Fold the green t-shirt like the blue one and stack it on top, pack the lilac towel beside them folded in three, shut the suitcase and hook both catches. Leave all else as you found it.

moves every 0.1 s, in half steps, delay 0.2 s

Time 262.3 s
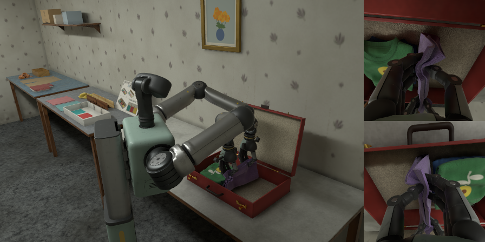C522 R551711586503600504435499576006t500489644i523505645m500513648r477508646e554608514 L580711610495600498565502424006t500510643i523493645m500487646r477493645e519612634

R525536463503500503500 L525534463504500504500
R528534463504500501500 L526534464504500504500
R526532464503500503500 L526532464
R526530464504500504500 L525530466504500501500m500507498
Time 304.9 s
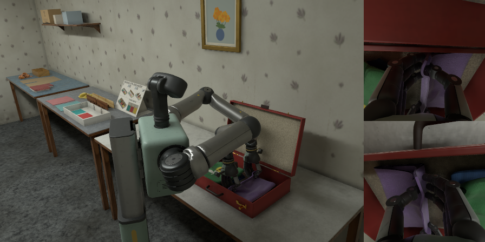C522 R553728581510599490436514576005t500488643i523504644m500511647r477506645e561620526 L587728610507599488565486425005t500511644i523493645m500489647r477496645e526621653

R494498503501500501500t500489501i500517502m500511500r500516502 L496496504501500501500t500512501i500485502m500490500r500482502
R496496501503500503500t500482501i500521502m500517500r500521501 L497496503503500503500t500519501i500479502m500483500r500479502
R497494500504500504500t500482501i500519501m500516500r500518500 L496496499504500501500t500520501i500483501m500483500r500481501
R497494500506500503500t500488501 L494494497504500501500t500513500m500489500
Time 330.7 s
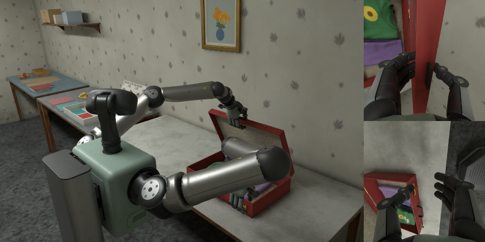C522 R557698510523595521428531438043t500469645i523529647m500529647r477529647e557604428 L571647611545579542559438551029t500525645i523478647m500478646r477477646e464593564

R493502507497490494500 L483504492501500499500i500494500m500494500r500494500e490500519
R493502507497488492500 L480506489t500505500e486500523
R492506509496486490500 L476508485500500497500
R493506510496482487500 L474510478501502496500
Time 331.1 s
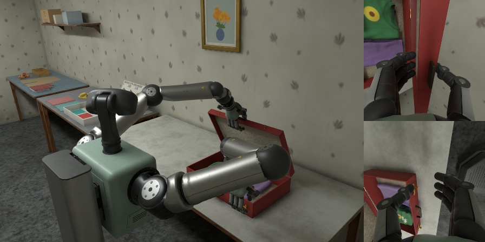C522 R557699511525594521434533433043t500469645i523529647m500529647r477529647e557604430 L569648609546578543559437551039t500529645i523472647m500472646r477472646e461592567

R493508513494480483500 L471514475503502497500
R492510514493478482500 L468516475503502497500
R492510514493476482500 L468520475t500499500
R492510514494474483500 L468522475501500496500
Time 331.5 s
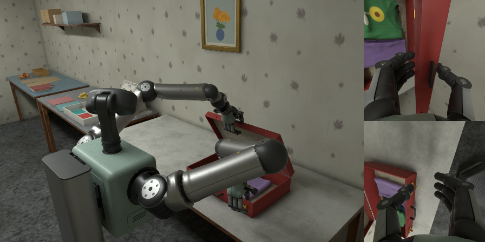C522 R556701513533592521448536423043t500469645i523529647m500529647r477529647e557602438 L563651604548576544558435549041t500531645i523472647m500472646r477471646e454588573

R490510513494474483500 L470522477503500497500
R490510513493476482500 L470522477503500497500
R492510514493476482500 L470524477503500497500
R490510516494476483500 L468528478503500497500
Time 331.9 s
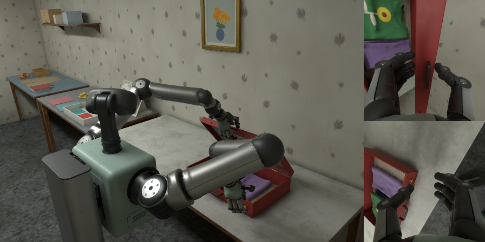C522 R555703516540588524469538413043t500469645i523529647m500529647r477529647e557602446 L557657599550574545557433548041t500530645i523472647m500472646r477471646e450587577

R490510516493476485500e494498538 L471528478503500497500
R490510513491476483500 L473530479503500497500
R492510514493474482500 L473530479503500497500e496502504
R492510514494474483500 L473530479503500497500e499500504
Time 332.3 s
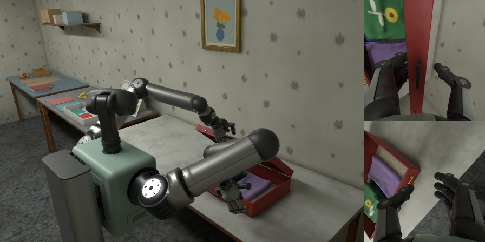C522 R553706520547584527490535407043t500469645i523529647m500529647r477529647e556602454 L552663594552572547555430546041t500530645i523471647m500472646r477471646e447587579

R493510513494476483500 L474530481504500496500e501504504
R492510511493476482500 L477532481
R490510513493476482500 L477534481503500497500
R492510514494476483500 L476534482503500497500
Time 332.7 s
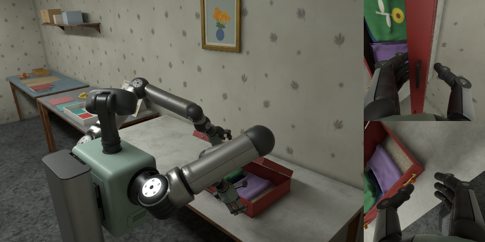C522 R552708523552579532513530405043t500469645i523529647m500529647r477529647e555603462 L547671590554569548553428544041t500530645i523471647m500472646r477471646e447587580

R492512514494476483500 L477534483503500497500i500501500
R493510513493474482500 L480536483503500497500
R492510511493474482500 L481538485503500497500
R492510511494476483500 L481536485503500497500m500500501
